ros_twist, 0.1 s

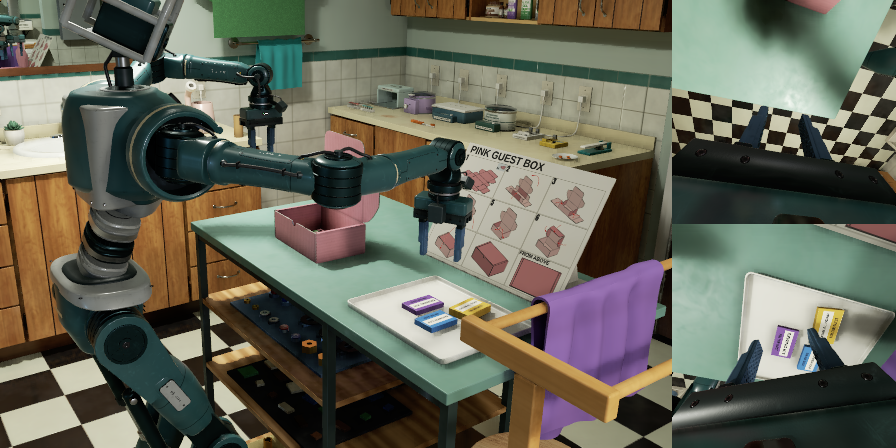R 523 -432 112, 1 1 -100, 46 -89 -1, 64. L 487 276 197, -1 0 -100, -100 2 1, 44. Base. Camera -438 -1459 641, 53 78 -32, 83 -56 0

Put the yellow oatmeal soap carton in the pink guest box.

right_twist: {linear: {x: 0.032, y: -0.204, z: -0.104}, angular: {x: -0.04, y: 0.08, z: -0.87}}
right_gripper: {position: 0.064}
left_twist: {linear: {x: 0.000, y: 0.000, z: 0.000}, angular: {x: 0.00, y: 0.00, z: 0.00}}
left_gripper: {position: 0.044}
cmd_vel: {linear: {x: 0.000, y: 0.000}, angular: {z: 0.00}}
